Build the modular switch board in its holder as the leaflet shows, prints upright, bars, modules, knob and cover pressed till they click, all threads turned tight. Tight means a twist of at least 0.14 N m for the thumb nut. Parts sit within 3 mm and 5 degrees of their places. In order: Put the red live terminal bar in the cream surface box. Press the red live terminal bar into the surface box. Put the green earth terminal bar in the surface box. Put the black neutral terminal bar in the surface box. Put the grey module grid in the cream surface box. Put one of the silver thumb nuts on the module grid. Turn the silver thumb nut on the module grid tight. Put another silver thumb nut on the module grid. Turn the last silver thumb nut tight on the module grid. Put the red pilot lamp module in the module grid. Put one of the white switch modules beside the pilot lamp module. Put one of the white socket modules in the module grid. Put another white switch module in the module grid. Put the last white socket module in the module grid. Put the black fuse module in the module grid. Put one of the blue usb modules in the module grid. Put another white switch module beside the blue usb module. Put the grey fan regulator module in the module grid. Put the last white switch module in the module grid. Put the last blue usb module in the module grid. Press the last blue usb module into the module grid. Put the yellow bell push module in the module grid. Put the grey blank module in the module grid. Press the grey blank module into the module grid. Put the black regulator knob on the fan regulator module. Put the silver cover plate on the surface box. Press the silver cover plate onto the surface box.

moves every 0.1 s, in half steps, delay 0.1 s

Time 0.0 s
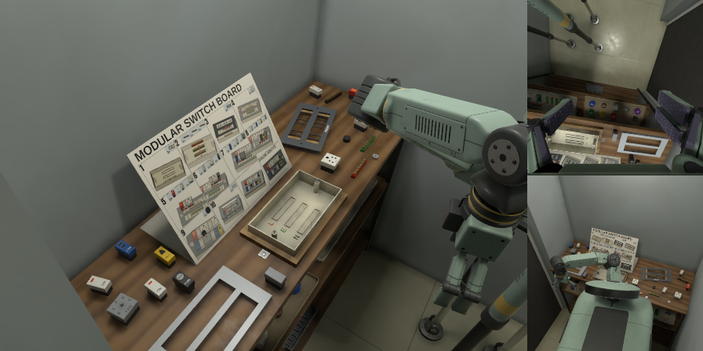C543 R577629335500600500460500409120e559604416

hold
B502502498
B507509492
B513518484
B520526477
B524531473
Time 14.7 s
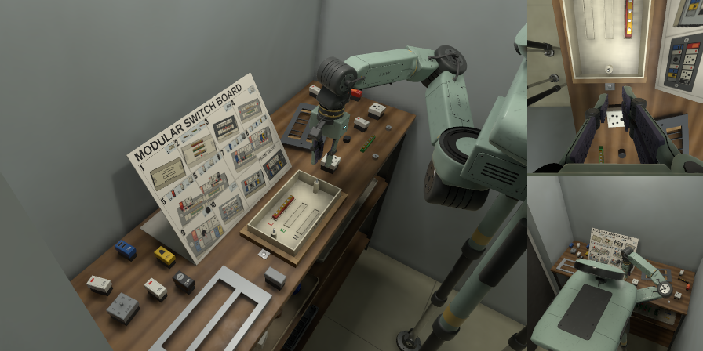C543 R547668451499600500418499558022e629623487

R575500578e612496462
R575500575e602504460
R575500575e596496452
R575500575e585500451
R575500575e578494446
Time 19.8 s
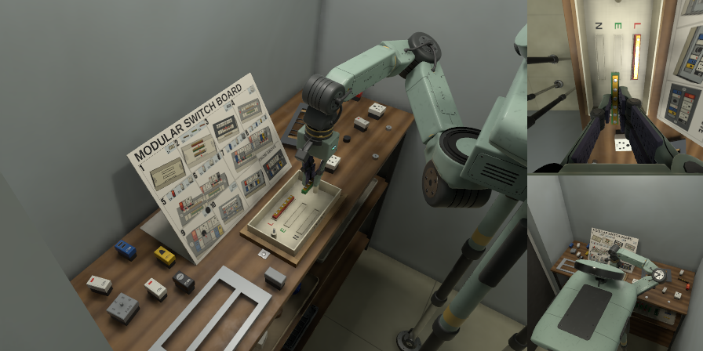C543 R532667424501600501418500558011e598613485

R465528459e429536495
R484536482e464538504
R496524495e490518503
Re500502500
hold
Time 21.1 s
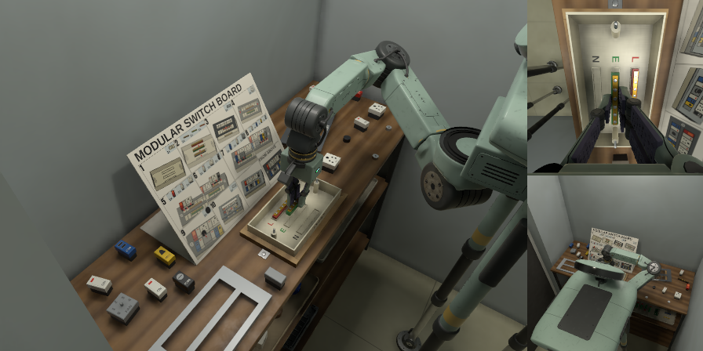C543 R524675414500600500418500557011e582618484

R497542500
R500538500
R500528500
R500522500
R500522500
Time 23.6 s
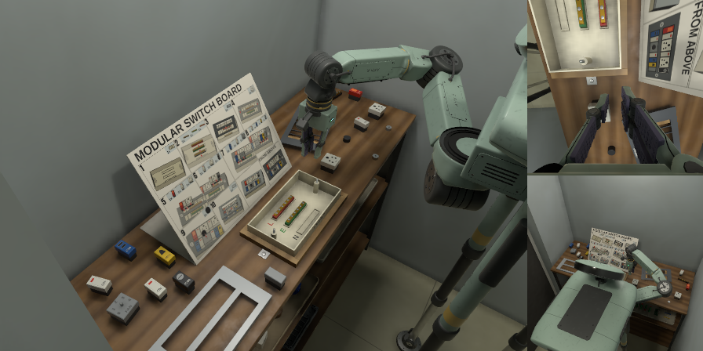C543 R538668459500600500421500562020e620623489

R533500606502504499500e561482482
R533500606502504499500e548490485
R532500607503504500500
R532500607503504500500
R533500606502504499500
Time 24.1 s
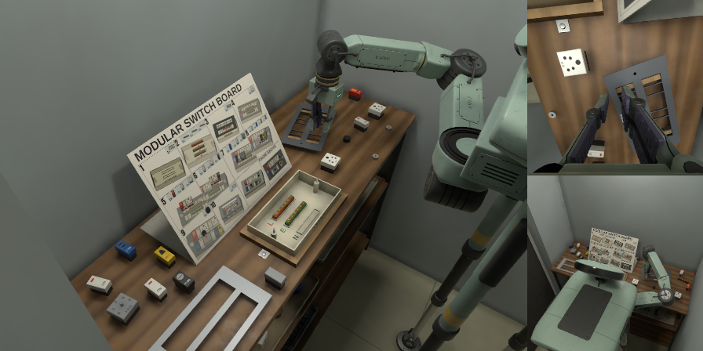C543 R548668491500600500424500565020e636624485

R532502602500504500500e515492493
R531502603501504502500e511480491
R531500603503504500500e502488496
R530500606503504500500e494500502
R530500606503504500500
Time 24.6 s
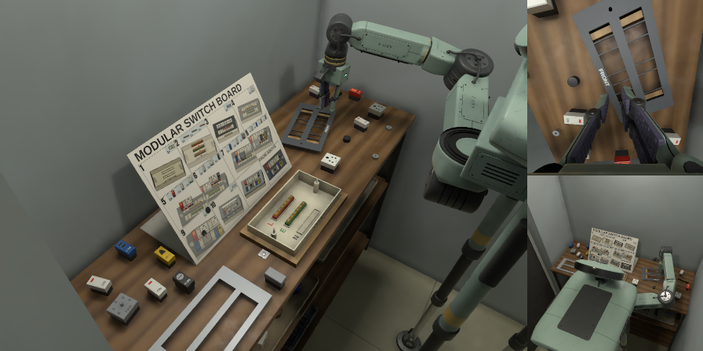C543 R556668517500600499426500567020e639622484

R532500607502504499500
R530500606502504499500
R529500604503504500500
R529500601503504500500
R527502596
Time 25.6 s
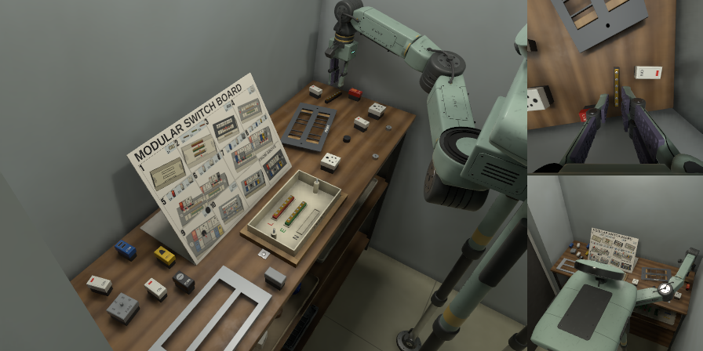C543 R569671558500600500429500571020e624626489

hold
R497514503
R496532501
R496548501
R497552500500498500500
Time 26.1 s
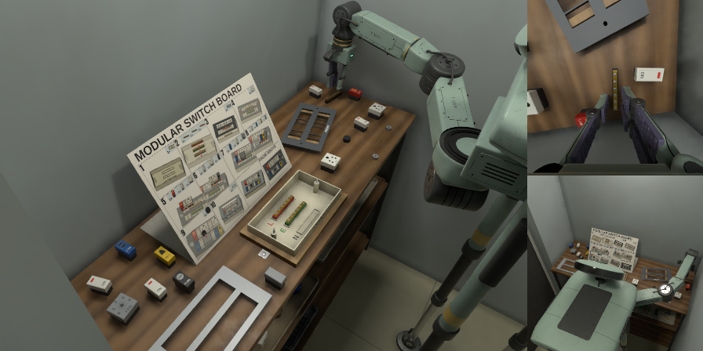C543 R568677558500600500429500571020e625629489

R497548500
R500534500
R500518500
R500506500
hold
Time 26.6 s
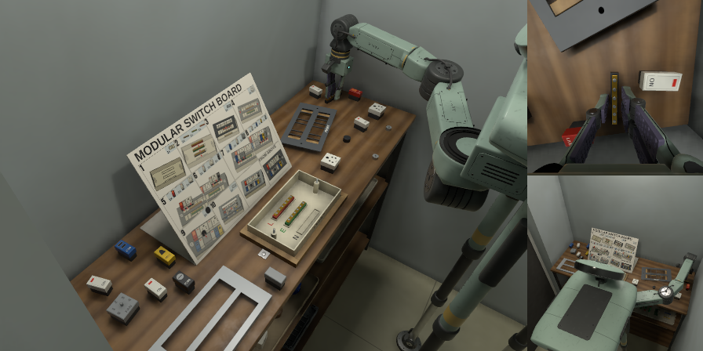C543 R568685558500600500429500570020e626633490

R500500500500500500480
hold
hold
hold
hold
hold
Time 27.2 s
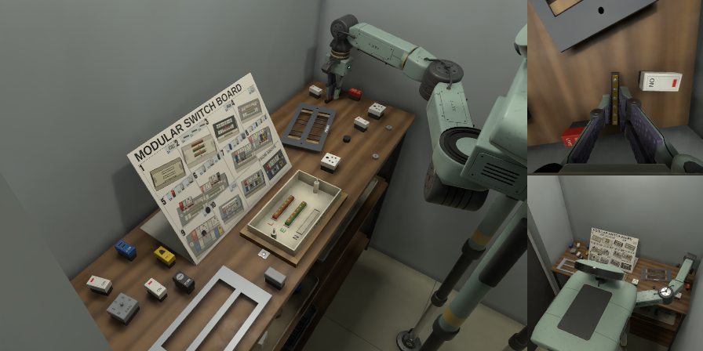C543 R567685558500600500429500570012e626633490

hold
hold
R500482500
R499462498
R498434491
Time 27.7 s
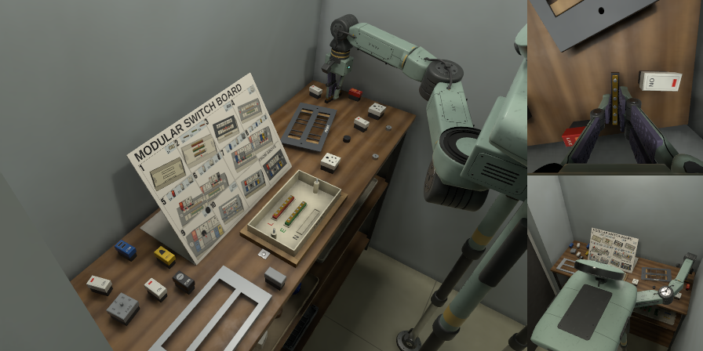C543 R568684558500600500429500570011e626632490

R495420478
R488434447
R481458416499498498500
R478482400499496498500
R474496396497496500500
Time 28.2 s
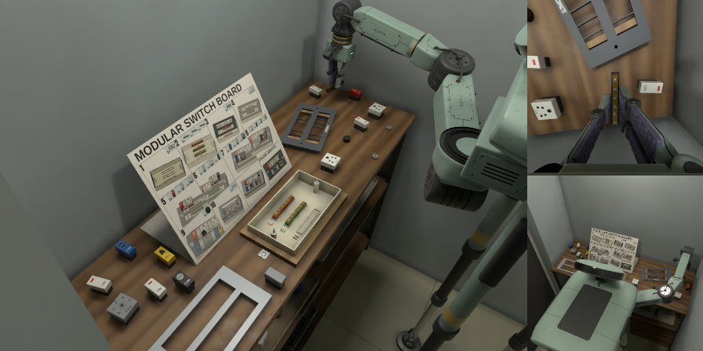C543 R565667547500600501428499570011e630624487

R474502393497496500500
R473500392497496500500
R474500390498496501500
R474502393497496503500
R474502393496496501500
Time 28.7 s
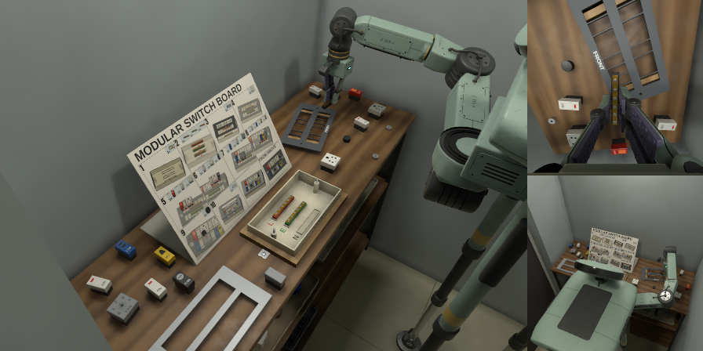C543 R558666519500600502426499567011e640621483

R474500393497496500500
R474500393
R474500393497498500500
R475502395497496500500
R473502394498496501500
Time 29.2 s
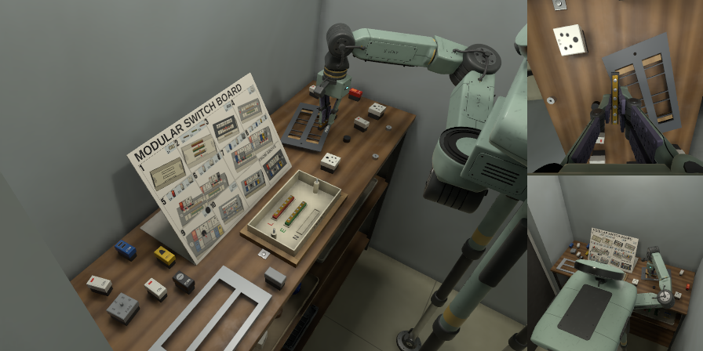C543 R551667490500600501424500565011e640618482

R473500392498496501500
R474500393497496500500
R473500392497496500500
R474500393e445496513
R474500393498496501500e432510519
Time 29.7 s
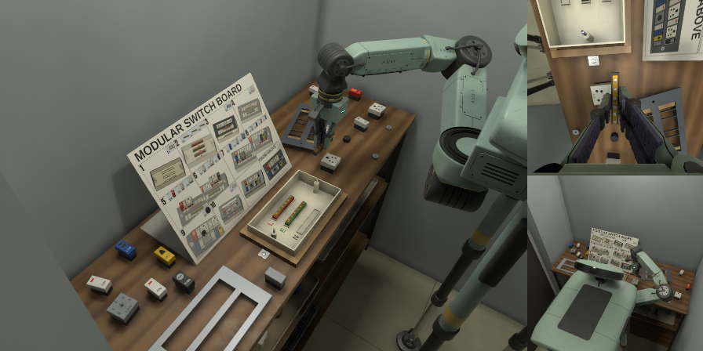C543 R544667461500600501421500562011e632613483

R473502394
R473500392498496501500e413496509
R474500393498496501500e406506507
R474500396497496500500e401498498
R475502395497496500500e390506495
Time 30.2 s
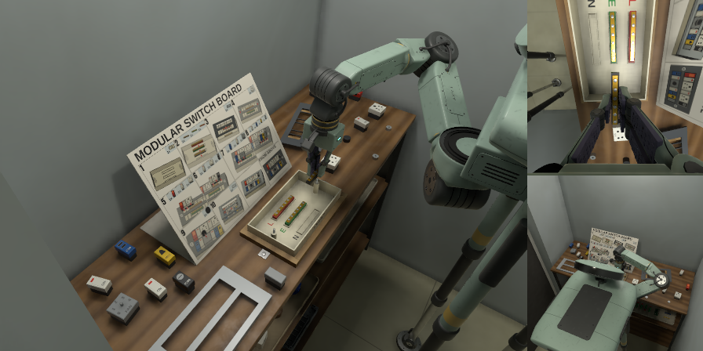C543 R537667432500600501419499559011e610612486

R478508403e396506489
R480518422498498501500e409516486
R487528451e434534496
R495534478e466536503
R499522496
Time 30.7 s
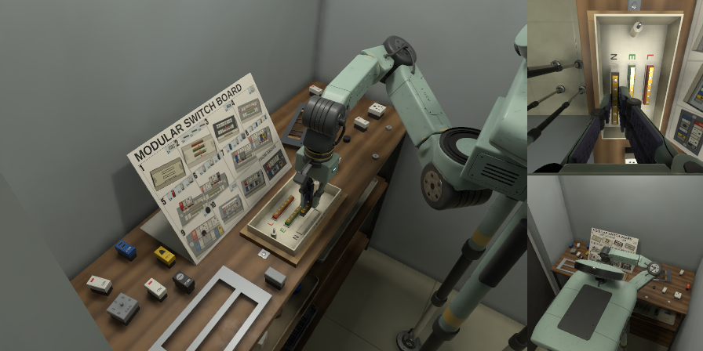C543 R532671409500600500418500557011e583617484

hold
R500500500
hold
hold
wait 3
R500510500
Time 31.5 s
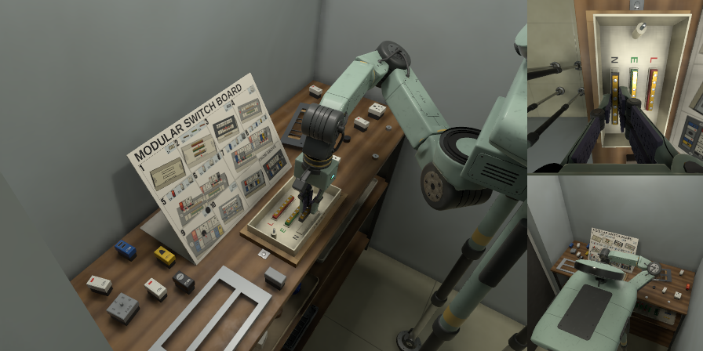C543 R532673409500600500418500557011e583618484

R500524497
R500536497
R499540498
R498536501
R500528500
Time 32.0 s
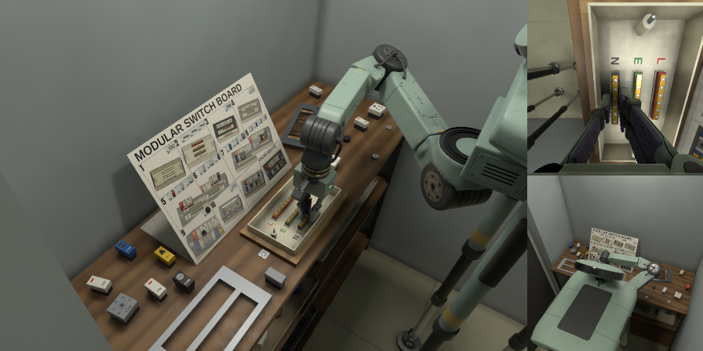C543 R532682409500600500418500557011e582621484

R500524500
R500522500
R500522500
hold
hold
R499510498499498498510
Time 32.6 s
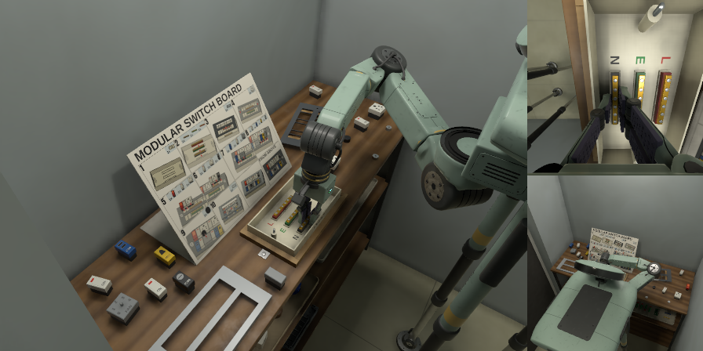C543 R532684409499600501418499557011e581622484

R499502498499498498509
R499496498498500501500
R500492500
R500480500
R500464500
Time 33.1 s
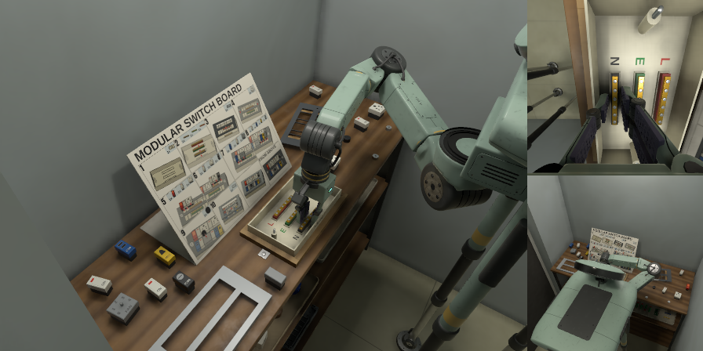C543 R532683409499600500418500557020e582622484

R500442503
R502428511500500500540
R511452546502496499540
R518484582502494499540
R519498599499492498540
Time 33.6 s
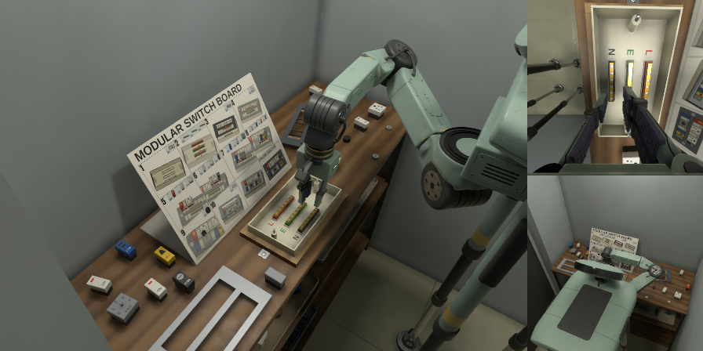C543 R534670418499600500417499555032e592620487

R519500602499492498540
R521502604502492499540e599510510
R521502604502492499538e595502503
R518500601502494499500e583494495
R512500606502494499500e574490491
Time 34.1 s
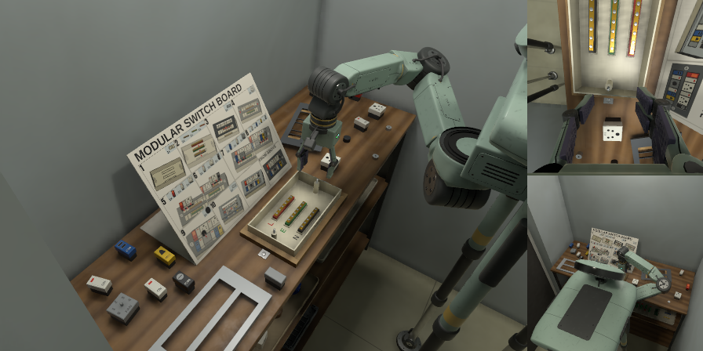C543 R539670443500600499413500549072e613624490

R506500605503492500500e554500493
R499500601501492502500e536508496
R494502603500492500500e526484491
R490500601502492499500e515480493
R486498604503494500500
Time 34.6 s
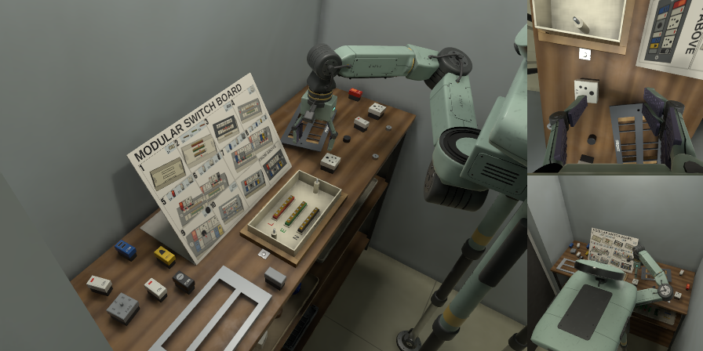C543 R539670471500600499410501543087e627623488

R484500601503494500500
R482502602503492500500
R483502599503492500500
R483500597501494502500
R484502585501494502500
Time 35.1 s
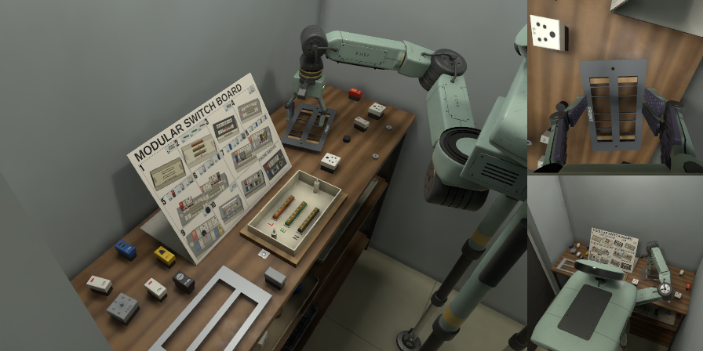C543 R535670499500600499407501537087e624625489

R489510557
R494516526503498500500
R498514510
hold
hold
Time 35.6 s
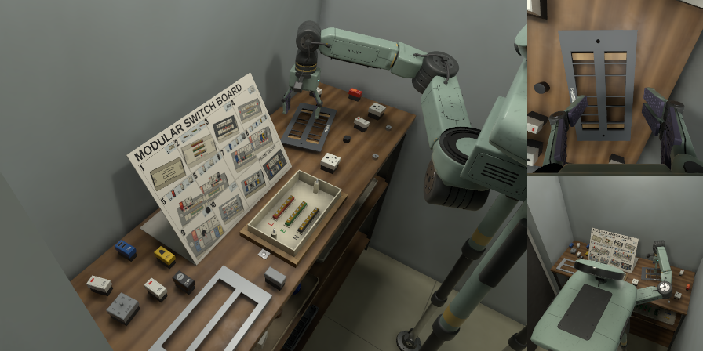C543 R534672510500600500406500535087e620627490

hold
R503490500500504500500
R506484500500514500500
R506486500500534500500
R506494500500556500500
R508498501500570500500
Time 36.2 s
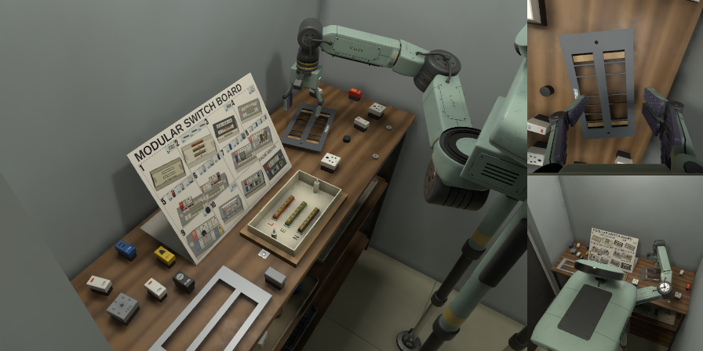C543 R535670510500600500414500551087e621625489

R511500501500574500500
R514500501500572500500
R514500501500574500500
R511500501500574500500
R511500501500574500500
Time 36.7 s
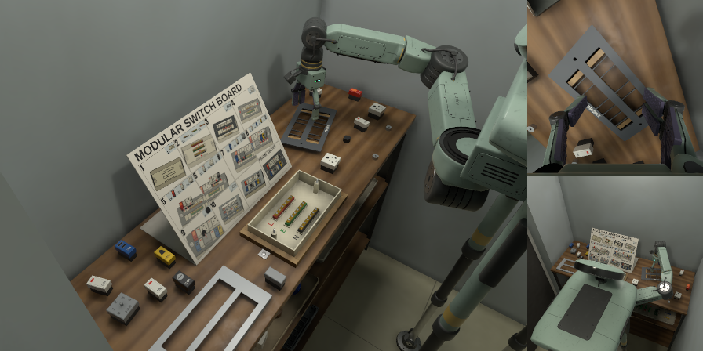C543 R538670510500600500467500594087e625621487

R514500501500574500500
R514500501500576500500
R513500502500574500500
R513500502500574500500
R514500501500574500500
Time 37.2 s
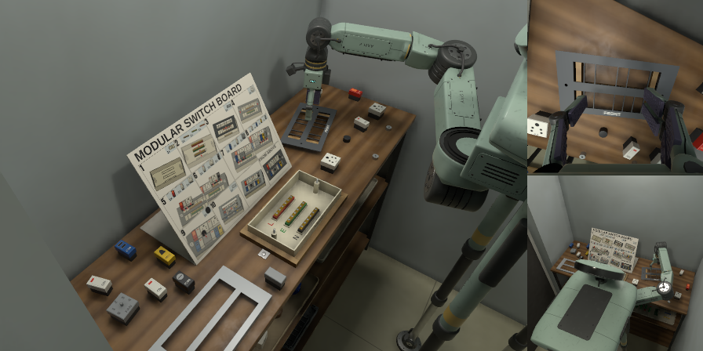C543 R541670511500600500536500593087e628616485

R514500501500574500500
R511500501500574500500
R513500502500576500500e513508500
R514498501500574500500e514514501
R514500501500574500500e512496495
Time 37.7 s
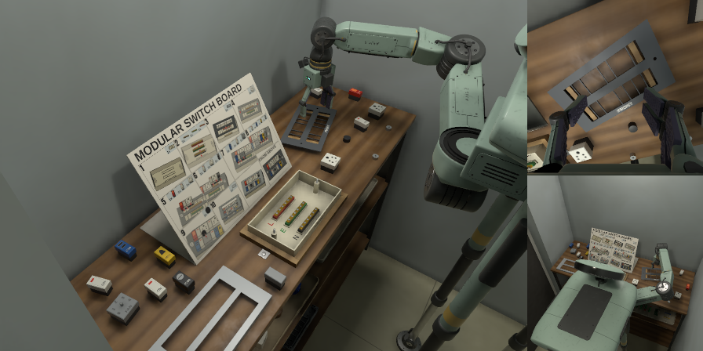C543 R544670511500600500584500554087e630614484

R511500501500574500500e512494495
R511500501500574500500e510512502
R510502502500572500500e508508501
R507504502500564500500
R506508500500544500500
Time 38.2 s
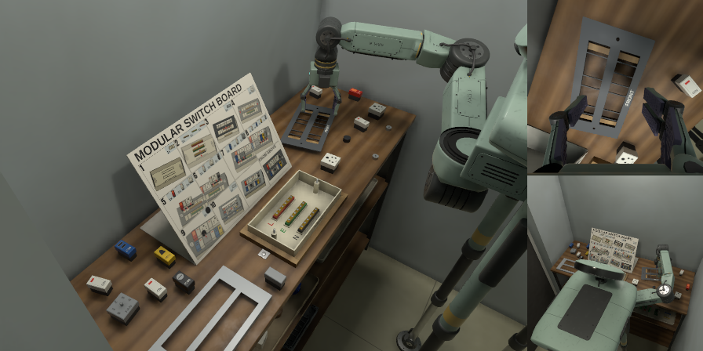C543 R548670511500600500599500487087e634615483

R508516501500522500500
R506512500
R503504500500502500500
hold
hold
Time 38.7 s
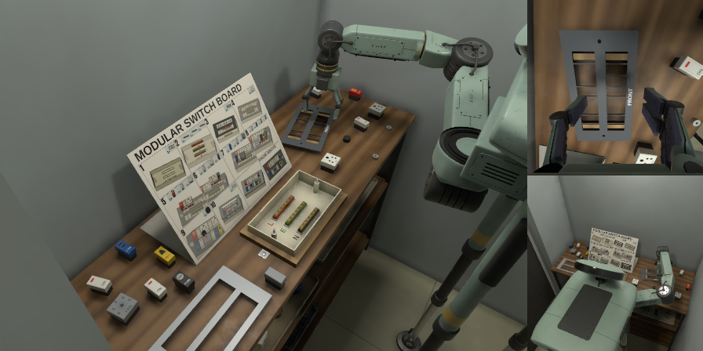C543 R549672511500600500594500466087e635614483

R494492500500494500500
R492484499500486500500
R492486499500464500500
R494494500500444500500
R492500499500432500500
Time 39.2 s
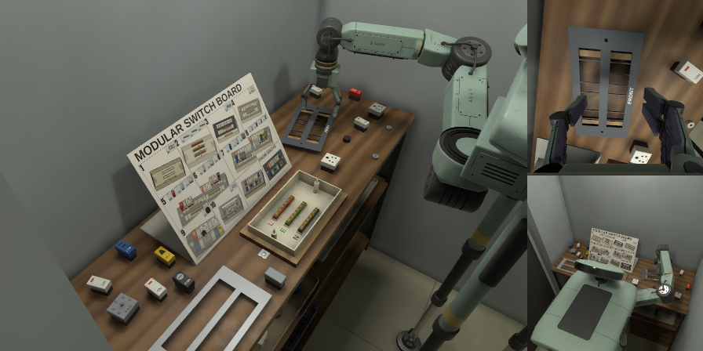C543 R548670511500600500599500485087e633615483

R489500499500428500500
R487500498500424500500
R487500498500424500500
R487500498500426500500
R487500498500426500500
